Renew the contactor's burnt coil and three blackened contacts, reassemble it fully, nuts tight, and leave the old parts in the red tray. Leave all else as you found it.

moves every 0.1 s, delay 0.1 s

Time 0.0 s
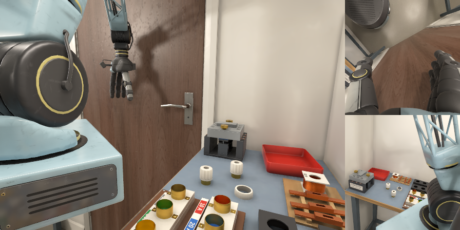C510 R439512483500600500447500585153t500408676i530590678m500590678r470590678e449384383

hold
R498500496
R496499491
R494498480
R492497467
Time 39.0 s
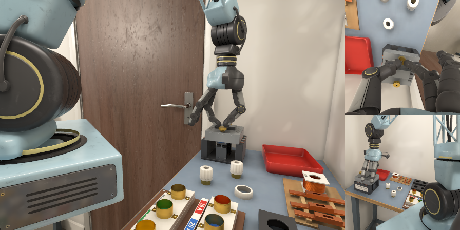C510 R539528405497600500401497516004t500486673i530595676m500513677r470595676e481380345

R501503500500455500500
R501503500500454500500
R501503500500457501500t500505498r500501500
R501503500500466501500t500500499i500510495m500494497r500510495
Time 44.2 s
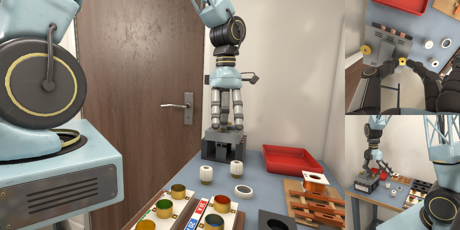C510 R540529405499600498483498402016t500479677i530624657m500519679r470624657e467380363

Ri500495504r500496503
R500501500499495500500t500508498i500495504m500491497r500495504
R500501500500486500500i500496503r500496503
R500501500500475500500i500496503r500494505
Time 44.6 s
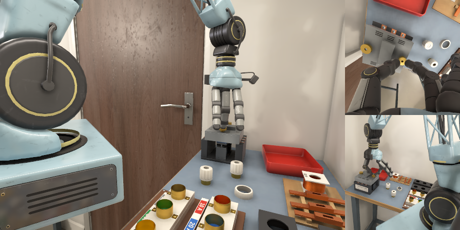C510 R540528405500600498496498400008t500484675i530618661m500515677r470619662e468380363

R500502500500464500500t500505498i500496504m500492498r500493505
R501502500500457500500i500496503m500492497r500493505
R501502500500454500500t500505498i500494505m500490497r500495504
R501502500500454500500t500505498i500492505m500489496r500494504
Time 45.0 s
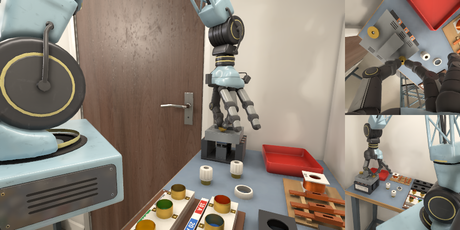C510 R540528405501600497548497412005t500486674i530614665m500514677r470612667e468380361

R501502501500455500500i500492505m500489496
R501502501500455500500t500505498i500492505m500488495r500497502
R501502501501456500500t500506498i500492505m500487495r500496502
R500502502501457500500i500492504m500486494r500495503
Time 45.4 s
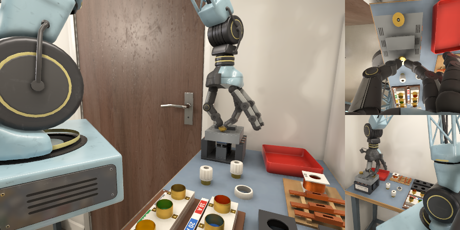C510 R540528405502600499594498466003t500487674i530603672m500513677r470606671e470379358

R500502502500457500500i500493504
R500503502500457500500i500494503r500494503
R500503502500457500500
R500503502500456500500
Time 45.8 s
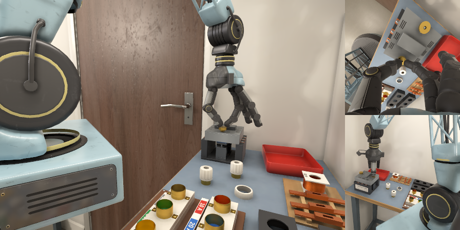C510 R540528405502600500598498520003t500487674i530597675m500513677r470600674e471379355

R500503502501456500500t500507497i500498501m500486494r500496502
R500503501501457500500
R499503501500457500500
R499503501500457500500r500497501
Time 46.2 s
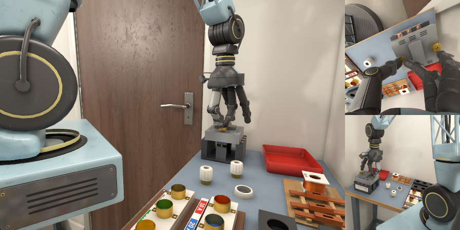C510 R540528406502600501562498579003t500487674i530595676m500513677r470597676e473379352

R499503501500457500500
R499503501500457500500
R499503501500457500500
R499503500500456501500
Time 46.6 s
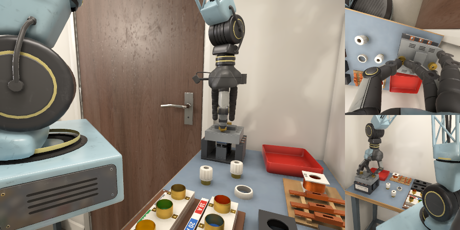C510 R540528406501600502504498600003t500487674i530595676m500513677r470594676e475379350

R500503500500456501500
R500503500500455501500
R500503500501455500500
R500503500500455500500
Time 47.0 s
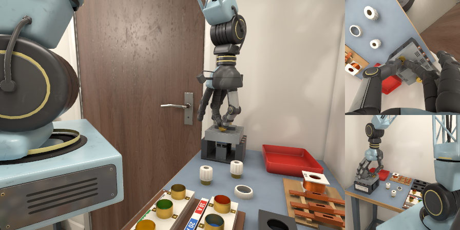C510 R540528406499600502443497582003t500487674i530595676m500513677r470594676e477380348

R500503500500455500500
R500503500500454501500
R500503500500454500500
R500503500500455500500
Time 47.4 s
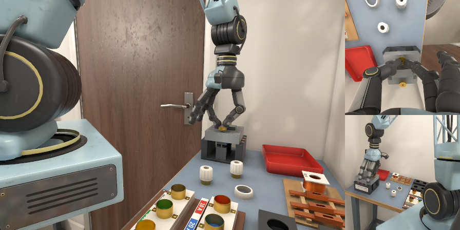C510 R539528406498600501404498529003t500487674i530595676m500513677r470594676e480380345

R501503500500455500500e512504490
R501503500500455501500
R501503500500455500500
R501503500500455500500
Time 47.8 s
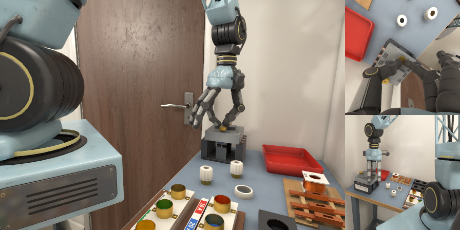C510 R539528405497600499404497473003t500487674i530595676m500513677r470594676e484381341

R501503500500462500500t500504499i500505497m500490496r500506497
R501503500500471500500t500496501i500517491m500499499r500517491
R501503500500483500500t500490502i500522487m500507501r500522487
R501503500500493500500t500488502i500520486m500509501r500520487
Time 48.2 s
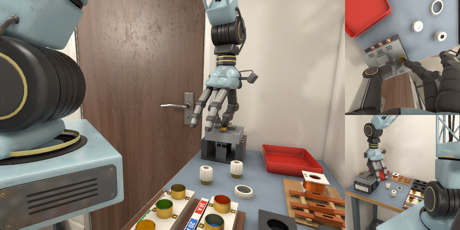C510 R539528405498600498423497436004t500486673i530610669m500514677r470609669e486382339

Rt500486503i500513490m500511502r500515488
Rt500485504i500509492m500506501r500510492
Rt500488502m500502500
Rt500496501
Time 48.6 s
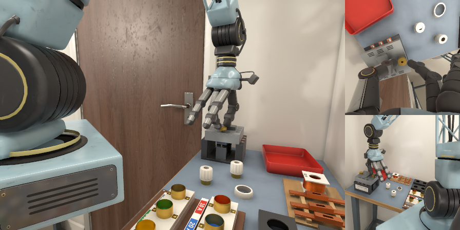C510 R540529405498600498424497435027t500473676i530624657m500523678r470625657e487383339

Rt500500499m500499500
R501500501500507500500t500502500
R500499500500517500500
R500498500500528500500t500502500
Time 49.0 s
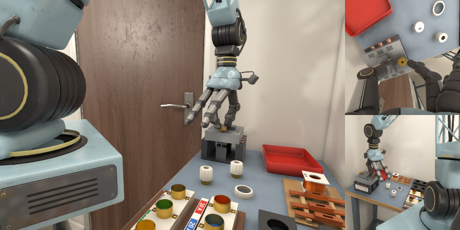C510 R540529405498600499414497448026t500474676i530624657m500523678r470625657e486382339

R500498500500537500500
R500498501500542500500
R500498500500544500500
R500498500500544500500
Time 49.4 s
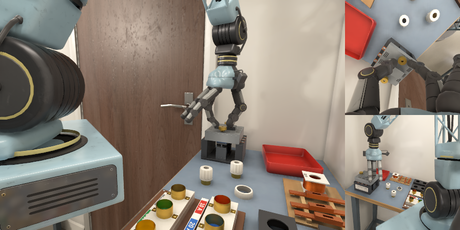C510 R540528405497600500400497500025t500475676i530624657m500523678r470625657e483381342

R500498500500543500500
R500498500500543500500
R500499500500543500500
R500499500500543500500
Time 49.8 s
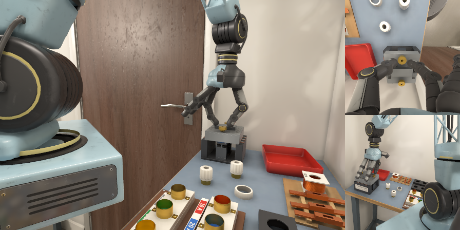C510 R540527406498600502426497567025t500475676i530624657m500523678r470625657e479380345

R500500501500543500500
R499500501500543500500
R500500500500543499500
R500500500500543499500
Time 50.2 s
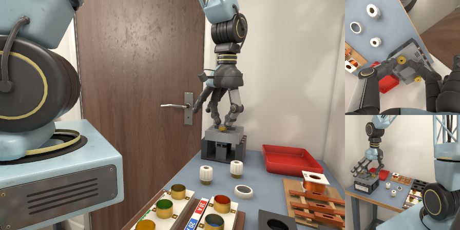C510 R540527406500600503481497598025t500475676i530624657m500523678r470625657e476379347

R500499500500543500500
R500500500500543500500
R501500499500542500500
R500500499500541500500
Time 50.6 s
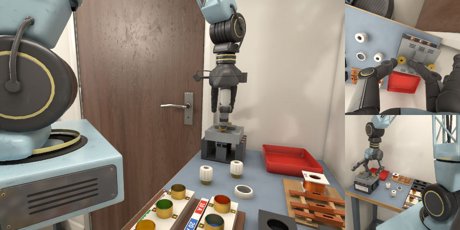C510 R540527406501600502543498590025t500475676i530624657m500523678r470625657e474379350

R500500500500541500500
R500500500500541500500
R500500500500541499500
R500499500500542499500
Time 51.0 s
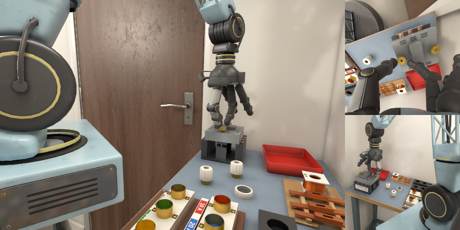C510 R540527406503600501588497548025t500475676i530624657m500523678r470625657e472379352

R500499500500542500500
R501500500500541500500
R500500500500541500500
R499500500500541500500
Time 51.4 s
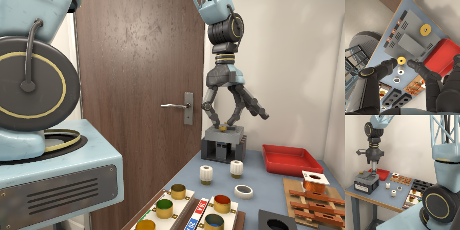C510 R540527406503600500600497496025t500475676i530624657m500523678r470625657e470379355

R499500499500541500500
R500501499500541500500
R500501500500542499500
R500501500500543499500
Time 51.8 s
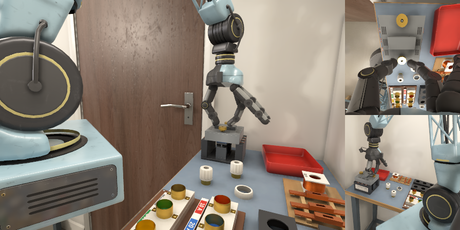C510 R540527405502600498579497438025t500475676i530624657m500523678r470625657e469379357

R500502500500543500500
R500502500500543500500
R500502500500544500500
R499501500500541500500t500503500m500497500
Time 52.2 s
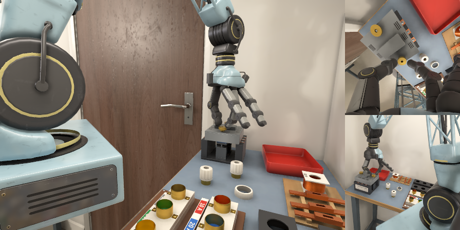C510 R540528405501600497525497403025t500475676i530624657m500523678r470625657e468380361

R500502500500532500500t500505500m500495500
R500502500500522500500t500505500m500495500
R500501500500511500500t500505500m500495500
Rt500501499m500498499
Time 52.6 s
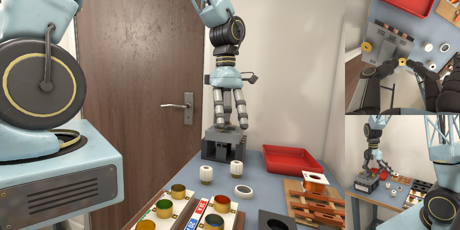C510 R540528405500600497490497401017t500479676i530624657m500519678r470625657e468380362

R500500500500500500500t500504498i500498502m500492497r500498502
Ri500496503r500496504
R500500500500497500500t500505499i500495504r500495505
R500500500500489500500i500495504m500494498r500495504
R500501500500479500500i500496503m500494498r500496503
